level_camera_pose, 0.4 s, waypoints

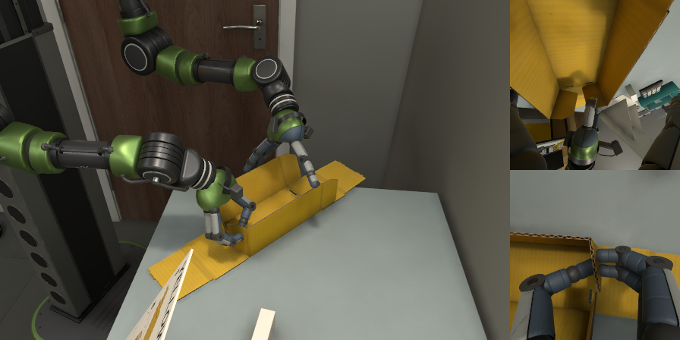R -37 612 577, 39 87 -29, -66 5 -75, 0, tips 0 -5 126, 12 9 129, -12 10 131. L 43 557 690, -14 83 -54, 63 -34 -70, 126, tips 0 103 127, 12 -103 128, -12 -101 130. Base. Camera 1476, -1 61 80, 100 1 0
R491653394539587471434505425000t500500500i500500500m500500500 L511639422486583446563466430126t500500500i500500500m500500500 B500500500

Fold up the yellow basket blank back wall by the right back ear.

R490655395539588472434505425000t500516489i500484491m500482487 L509647421479585452566476428126i500501501m500498499
